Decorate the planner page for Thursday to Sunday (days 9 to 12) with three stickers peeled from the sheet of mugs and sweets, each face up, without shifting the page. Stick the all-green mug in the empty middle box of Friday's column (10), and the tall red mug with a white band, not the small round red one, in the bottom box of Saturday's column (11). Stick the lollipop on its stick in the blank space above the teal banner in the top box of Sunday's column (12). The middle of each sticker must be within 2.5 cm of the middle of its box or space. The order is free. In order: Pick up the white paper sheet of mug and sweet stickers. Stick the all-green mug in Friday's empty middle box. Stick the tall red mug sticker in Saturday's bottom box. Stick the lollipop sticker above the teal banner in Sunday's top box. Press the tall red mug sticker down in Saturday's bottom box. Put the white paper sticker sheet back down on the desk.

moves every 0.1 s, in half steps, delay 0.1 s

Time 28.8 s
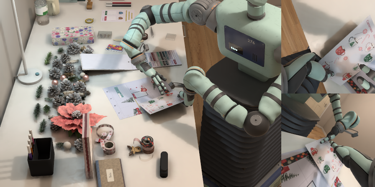C540 R514807632512599492563486424017t547587562i522619583m504614598e511773721 L542813622464551578464415539000t513465603i518460605m502458604e604781550

R493482465495478513500 L500508498
R495486470497482510500 L502506500
R498488478497486506500 L502504502
R499490488498492504500
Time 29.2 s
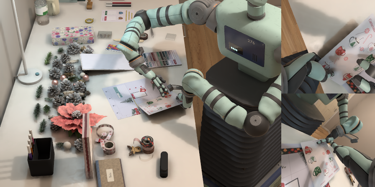C540 R512804624505599491578490438017t547587562i522619583m504614598e505773710 L541815622464551578464415539000t513465603i518460605m504458604e604782551

hold
hold
hold
hold
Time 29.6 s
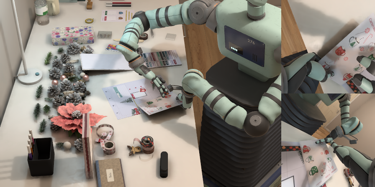C540 R511803623504599490579491440017t547587562i522619583m504614598e504773709 L541815622464551578464415539000t513465603i518460605m504457604e604782551

hold
Rt503496503i498495506m500493503
Rt500488508i492470521m499465508
Rt494477511i492442524m500432489
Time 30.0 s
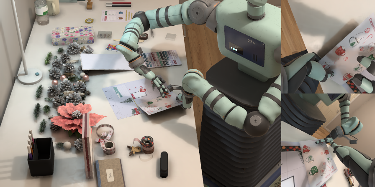C540 R511803623504599490579491439014t548585564i521615587m504609601e504773709 L541815622464551578464415539000t513465603i518460605m504457604e605782551

Rt483467507i495433513m501437467
Rt474462497i499454502m502462458
hold
Rt487483496 Lt508468479i497525483
